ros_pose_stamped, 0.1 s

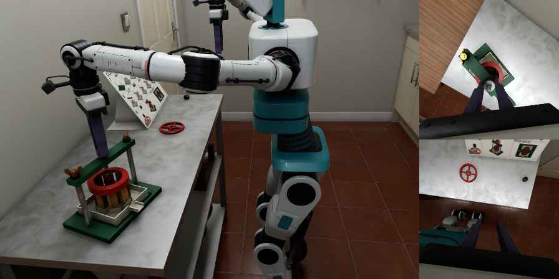R 295 -265 303, 0 0 -100, 0 -100 0, 44. L 527 447 208, 0 0 -100, 66 -75 0, 31. Base. Camera 75 1197 641, 17 -87 -46, -98 -16 -7
right_pose: {position: {x: 0.2947, y: -0.2652, z: 0.3028}, orientation: {x: -1.000, y: -0.001, z: 0.000, w: 0.000}}
right_gripper: {position: 0.0439}
left_pose: {position: {x: 0.5265, y: 0.4472, z: 0.2077}, orientation: {x: 0.936, y: 0.353, z: 0.000, w: 0.001}}
left_gripper: {position: 0.0307}
base: {forward: 0.0000, left: 0.0000, turn_left: 0.000}

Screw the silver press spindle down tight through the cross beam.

right_pose: {position: {x: 0.2948, y: -0.2652, z: 0.3026}, orientation: {x: -1.000, y: -0.001, z: 0.000, w: 0.000}}
left_pose: {position: {x: 0.5266, y: 0.4471, z: 0.2079}, orientation: {x: 0.992, y: 0.124, z: 0.000, w: 0.002}}
left_gripper: {position: 0.0189}
